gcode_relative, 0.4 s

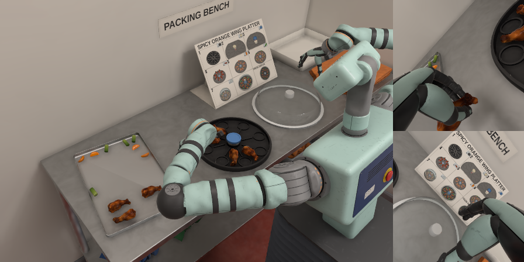R 424 -331 241, 0 0 -100, 100 0 0, 81, tips 13 -10 103, 18 89 104, 3 90 105. L 485 249 77, -9 -2 -100, -99 -6 9, 14, tips 13 -27 104, 18 -53 105, 4 -54 105. Base. Camera -245 819 1024, 58 -48 -66, -65 -76 -1

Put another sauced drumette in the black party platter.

T1 G91 G1 X0.0 Y-0.5 Z-0.1
T2 G91 G1 X33.2 Y-115.2 Z0.8 A-0.1 B-0.1 C14.4 S0.1
